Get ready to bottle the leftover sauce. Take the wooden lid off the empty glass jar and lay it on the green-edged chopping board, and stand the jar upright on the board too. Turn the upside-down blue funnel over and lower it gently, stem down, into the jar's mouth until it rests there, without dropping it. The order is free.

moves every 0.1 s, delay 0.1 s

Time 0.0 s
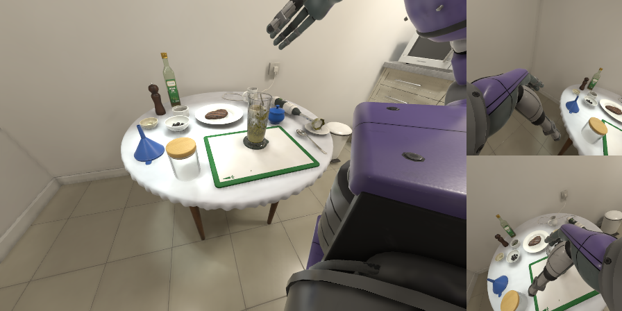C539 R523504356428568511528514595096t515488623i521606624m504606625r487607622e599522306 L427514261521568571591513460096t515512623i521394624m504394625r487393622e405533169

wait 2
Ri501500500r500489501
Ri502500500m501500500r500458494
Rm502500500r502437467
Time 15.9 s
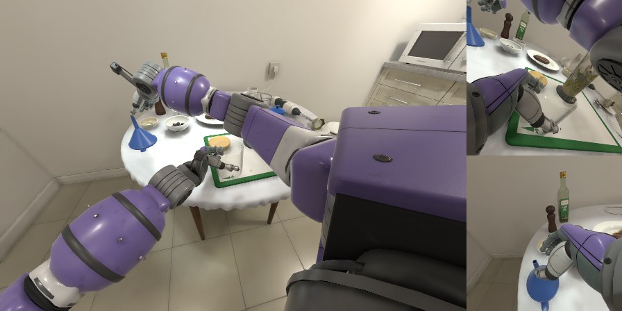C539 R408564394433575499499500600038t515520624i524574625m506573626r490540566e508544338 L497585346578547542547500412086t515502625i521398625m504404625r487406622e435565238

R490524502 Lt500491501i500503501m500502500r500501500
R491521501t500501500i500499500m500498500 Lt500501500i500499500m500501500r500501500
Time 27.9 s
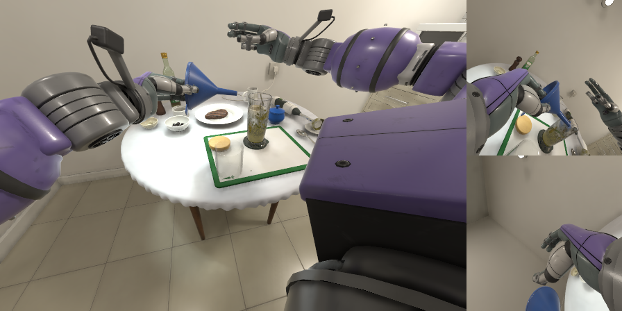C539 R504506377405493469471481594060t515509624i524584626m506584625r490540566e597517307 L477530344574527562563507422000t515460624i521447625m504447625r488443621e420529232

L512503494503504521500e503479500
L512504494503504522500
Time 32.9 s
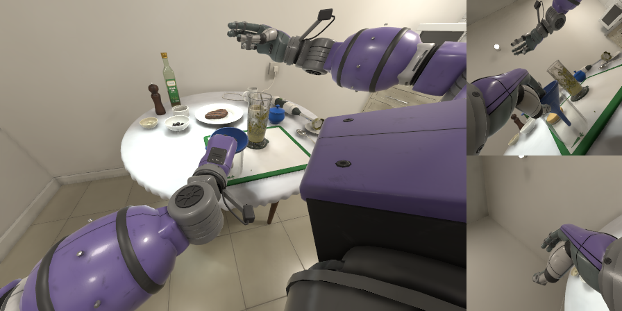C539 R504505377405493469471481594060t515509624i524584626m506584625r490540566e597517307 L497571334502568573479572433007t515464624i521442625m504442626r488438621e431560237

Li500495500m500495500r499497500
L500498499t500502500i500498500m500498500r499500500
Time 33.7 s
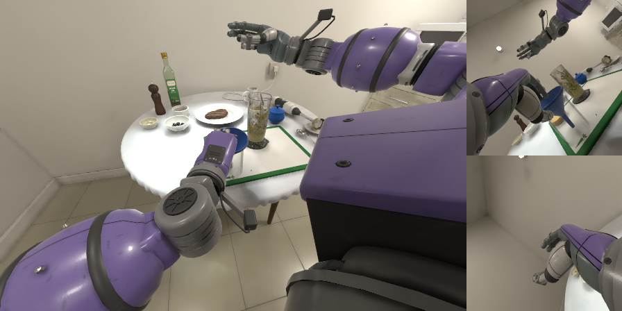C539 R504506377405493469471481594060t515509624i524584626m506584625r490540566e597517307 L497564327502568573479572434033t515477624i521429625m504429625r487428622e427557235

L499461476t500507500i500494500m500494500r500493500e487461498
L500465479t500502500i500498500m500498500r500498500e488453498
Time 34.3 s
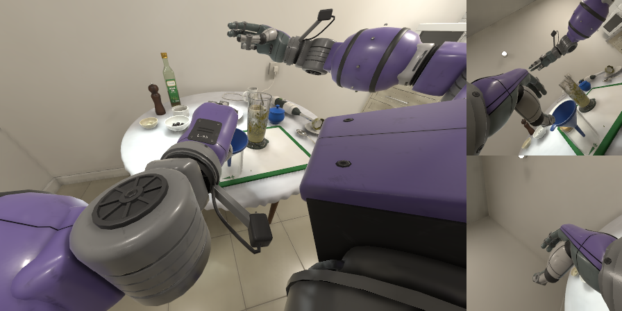C539 R504505377405493469471481594060t515509624i524584626m506584625r490540566e597517308 L497545315502568573479572434055t515488625i521418625m504418625r487417622e421537233

hold
hold
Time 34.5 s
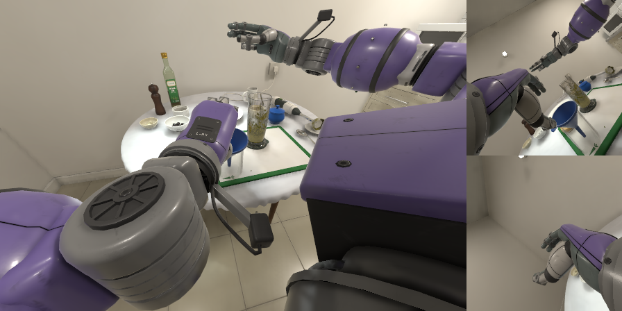C539 R504506377405493469471482594060t515509624i524584626m506584625r490540566e597517307 L497544315502568573479572433068t515494625i521412625m504412625r487411622e421537233

Lt500501500
hold
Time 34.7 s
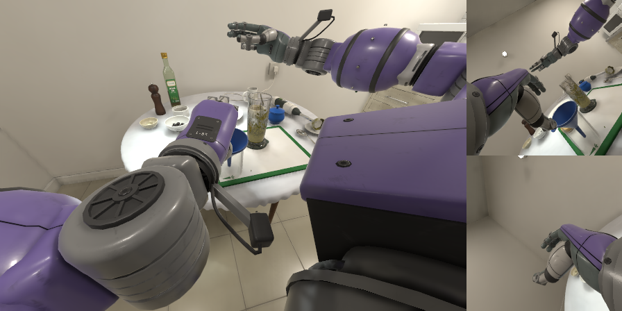C539 R504506377405493469471481594060t515509624i524584626m506584625r490540566e597517308 L497544315502568573479572434069t515495625i521411625m504411625r487411622e421536233

hold
hold
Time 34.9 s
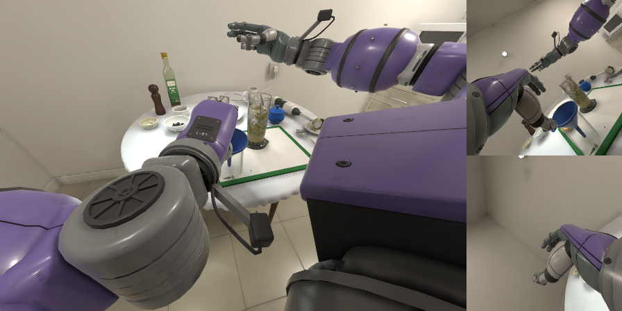C539 R504506377405493469471481594060t515509624i524584626m506584625r490540566e597517308 L497544315502568573479572434070t515496625i521411625m504411625r487411622e421536233

hold
hold
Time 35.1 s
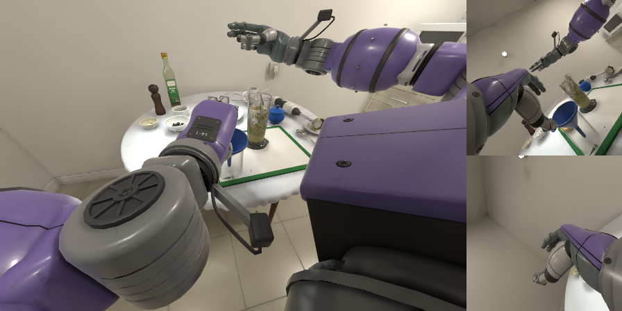C539 R504506377405493469471481594060t515509624i524584626m506584625r490540566e597517308 L497544315502568573479572434070t515496625i521411625m504411625r487411622e421537233

hold
hold
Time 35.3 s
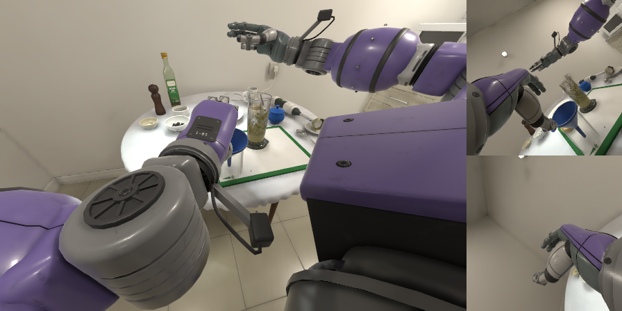C539 R504506377405493469471481594060t515509624i524584626m506584625r490540566e597517308 L497544315502568573479572434070t515496625i521411625m504411625r487411622e421537233

done
